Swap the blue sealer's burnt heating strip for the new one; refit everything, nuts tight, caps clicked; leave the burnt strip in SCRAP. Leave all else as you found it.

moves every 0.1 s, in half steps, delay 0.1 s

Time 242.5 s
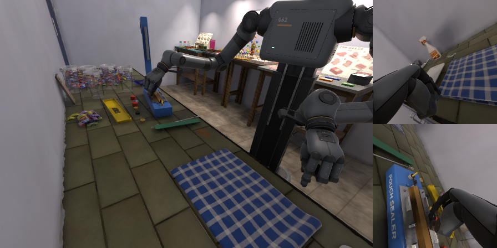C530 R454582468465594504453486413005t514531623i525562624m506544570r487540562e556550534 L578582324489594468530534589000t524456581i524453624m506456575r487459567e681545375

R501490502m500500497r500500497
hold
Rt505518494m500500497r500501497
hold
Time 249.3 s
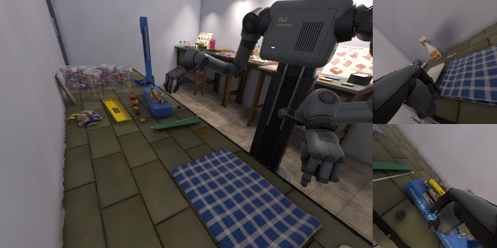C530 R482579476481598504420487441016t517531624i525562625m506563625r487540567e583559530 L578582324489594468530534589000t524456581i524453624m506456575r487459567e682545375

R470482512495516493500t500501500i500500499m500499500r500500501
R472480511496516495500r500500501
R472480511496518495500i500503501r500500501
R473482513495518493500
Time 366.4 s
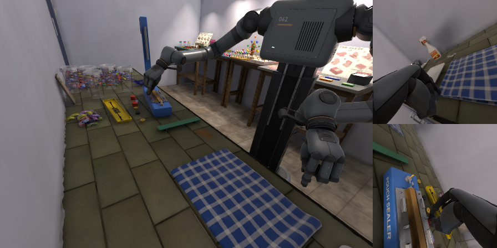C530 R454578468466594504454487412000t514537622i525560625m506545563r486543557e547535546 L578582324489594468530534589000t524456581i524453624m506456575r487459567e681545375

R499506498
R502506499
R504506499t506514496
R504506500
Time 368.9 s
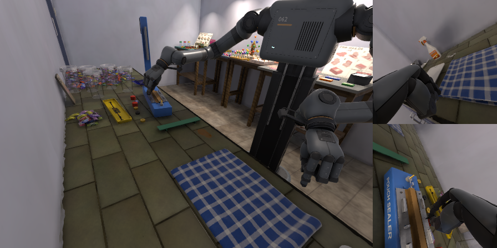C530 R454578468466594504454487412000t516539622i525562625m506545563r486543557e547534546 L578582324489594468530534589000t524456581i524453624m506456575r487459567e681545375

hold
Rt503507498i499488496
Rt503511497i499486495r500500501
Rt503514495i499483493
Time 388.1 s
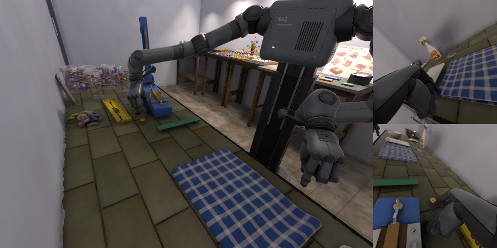C530 R451591440530596498478505402017t517523624i526570625m506544575r487540567e519524497 L578582324489594468530534589000t524456581i524453624m506456575r487459567e681545375

R508502520499514492500
R507510519500512494500
R505514513499508496500
hold
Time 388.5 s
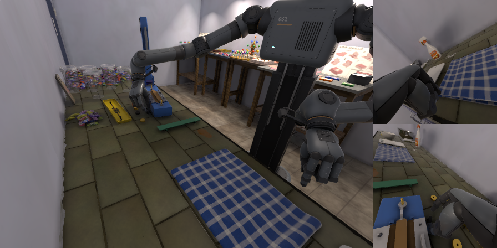C530 R453592444533594495471506405017t517523624i526570625m506544575r487540567e520526503 L578582324489594468530534589000t524456581i524453624m506456575r487459567e681545375

R501502502499502498500
hold
hold
hold
R502506499
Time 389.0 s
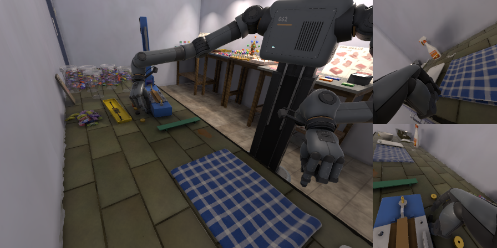C530 R453593444534594494469505405017t517523624i526570625m506544575r487540567e520527504 L578582324489594468530534589000t524456581i524453624m506456575r487459567e681545375

R501514497501498502500
R501516497
R501514497500498500500t501504500i500497500
R499508498500498500500t500506500i499492500
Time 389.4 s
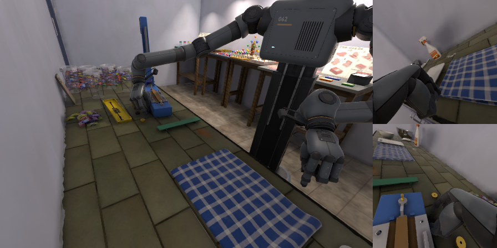C530 R453596444534594495471505405016t517524624i526569625m506544575r487540567e520527501 L578582324489594468530534589000t524456581i524453624m506456575r487459567e681545375

R500504500t500506500i499489500
Rt500505500i500494500
Rt500501500i500499500
Rt501505498i500496498m500500499r500500499
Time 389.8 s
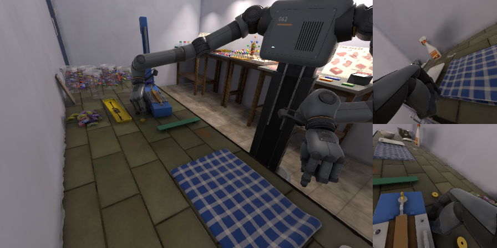C530 R453596444534594495471505404009t517528624i525563626m506544575r487540567e520527501 L578582324489594468530534589000t524456581i524453624m506456575r487459567e681545375

Rt501507498i500492497m500500497r500500497
Rt501504499i500495498
Rt500505499i499495499m500500497r500500497
Rm500500497r500500497
R500498500m500500497
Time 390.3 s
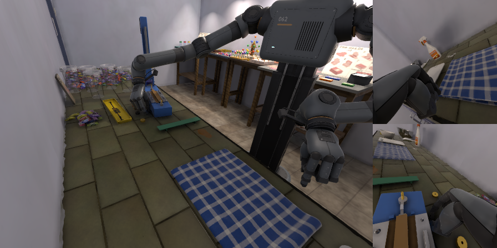C530 R453597444534594495471505404008t517529623i525562625m506544571r487540563e520527501 L578582324489594468530534589000t524456581i524453624m506456575r487459567e681545375

R500492500
R500486500t501505499m500500498r500501499
hold
R500496500
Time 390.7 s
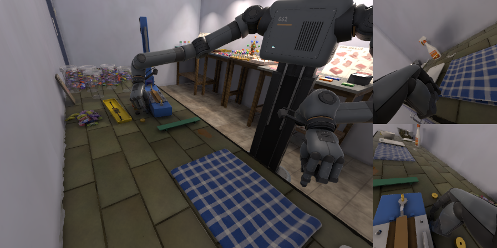C530 R453595444534594495471505404008t516529623i525562625m506544568r487541561e520527502 L578582324489594468530534589000t524456581i524453624m506456575r487459567e681545375

hold
hold
hold
R501492487501502508500
R502484471502504516500
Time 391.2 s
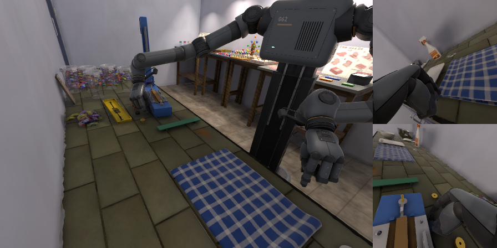C530 R453594443532595495470505405008t516529623i525562625m506544568r487541561e521527504 L578582324489594468530534589000t524456581i524453624m506456575r487459567e681545375

R505478459504508522500
R508476449506512530500
R513482445509518539500
R520488447513522544500t502506499r500501499
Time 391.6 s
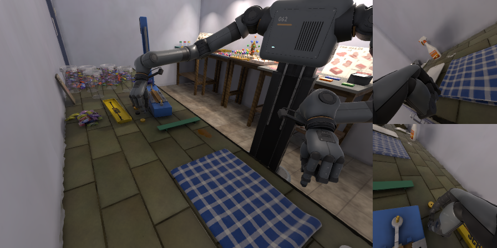C530 R453590433510599499461503408008t516529623i525562625m506544568r487541561e524530512 L578582324489594468530534589000t524456581i524453624m506456575r487459567e681545375

R524492447512524547500t502507499i499493498m500500499
R525496449512526547500t502508498i499492497m500501498r500501498
R525500454514526546500t502509498i499491497m500500497r500501498
R523504461517526547500t502510498i499490497m500500497r500501498
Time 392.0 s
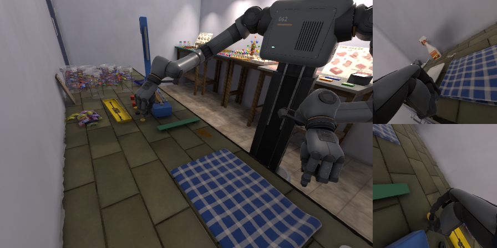C530 R457589423477597510445496416007t517529624i525561625m506544566r487542559e529537513 L578582324489594468530534589000t524456581i524453624m506456575r487459567e681545375

R526510473520526546500t502511497m500500498r500500498
R526518483524524544500
R527522487527524545500i499489496m500501499r500500499
R526522490526524543500
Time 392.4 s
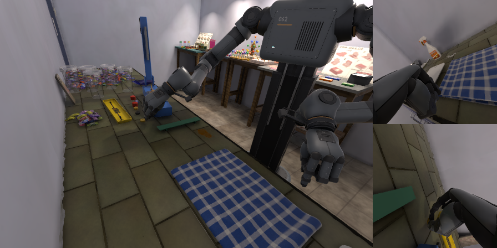C530 R461591419454584528435489425007t516530623i525562625m506544564r486542557e534544507 L578582324489594468530534589000t524456581i524453624m506456575r487459567e681545375

R522518491524520538500e513514447
R517512493518516529500
R509506496511508517500
Rt503509498i499491497
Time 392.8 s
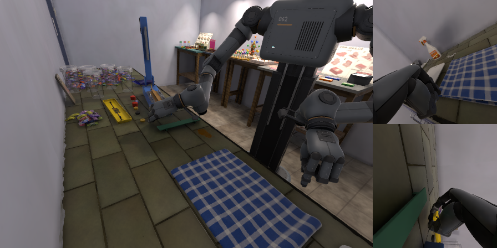C530 R465594417440565546429483432007t516529623i525561625m506545564r486543557e538548496 L578582324489594468530534589000t524456581i524453624m506456575r487459567e681545375

Rt503505499i500495498
R498500501i500496499m500499502r500499501
Rt502505499r500499502
Rm500499503
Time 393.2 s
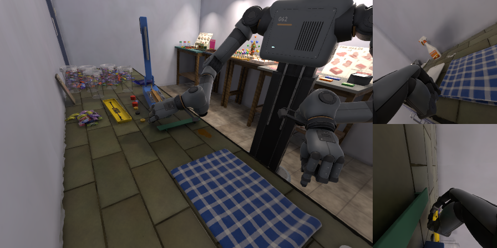C530 R465594418439564547429483432008t518529623i525562625m506544565r487542558e539548495 L578582324489594468530534589000t524456581i524453624m506456575r487459567e681545375

Rr500500502
hold
hold
R500504500
R500508500
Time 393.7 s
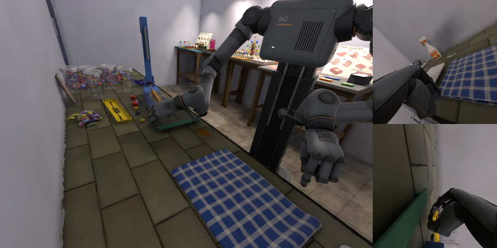C530 R465594418439564547429483432008t518529623i525562625m506544567r487542559e539548495 L578582324489594468530534589000t524456581i524453624m506456575r487459567e681545375

R500508500
R500506500t500503500i499496499
R500504500t500501500i500498500
Rt500499500i500501500
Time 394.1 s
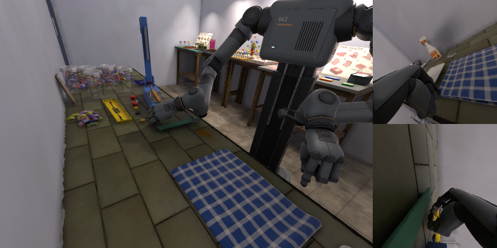C530 R465596418439564547429483432009t517528624i525562625m506544567r487542559e539549495 L578582324489594468530534589000t524456581i524453624m506456575r487459567e681545375

R502502499i500502500
Rt500498500i500502500
Rt500498500i500503500
Rt500494500i500506500m500500501r500500501
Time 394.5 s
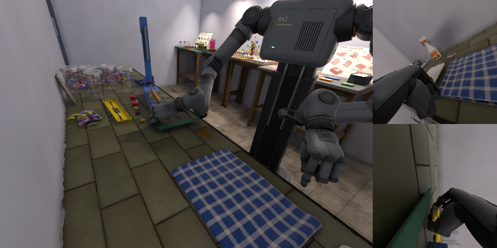C530 R465596417439564547429483432011t517527624i525564625m506544567r487542559e539549495 L578582324489594468530534589000t524456581i524453624m506456575r487459567e681545375

Ri501507500m500500504r500499504
R499498503499500498500m500500506r500499505
R499496503494498490500m500500506r500499505
R497494503486496482500t500499500
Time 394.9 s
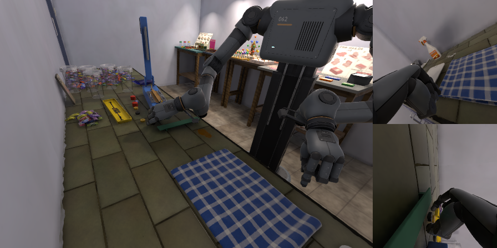C530 R465596418441567546429484432020t517522624i526572625m506544573r487541564e539549496 L578582324489594468530534589000t524456581i524453624m506456575r487459567e681545375

R495492504481494473500m500500502
R493490505478494468500r500500501
R495488504475492465500
R494488507474490461500
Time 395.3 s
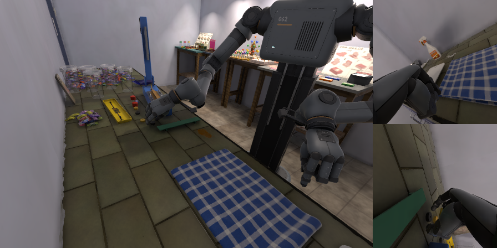C530 R465595418454582534429488431020t517521624i526572625m506544574r487541566e538548500 L578582324489594468530534589000t524456581i524453624m506456575r487459567e681545375

R493488505473490459500
R491490506473490459500e483480528
R493492505474492463500e482480524
R495492504476492467500
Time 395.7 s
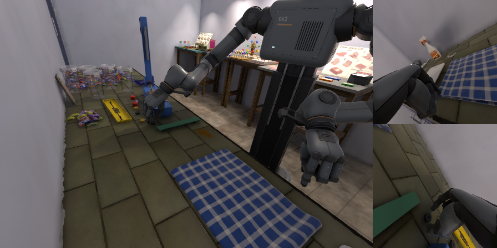C530 R464593419482598511432496427020t517521624i526572625m506544574r487541566e535544508 L578582324489594468530534589000t524456581i524453624m506456575r487459567e681545375

R495494504479492470500
R494496502484494476500
R498498501490498487500
R500498500
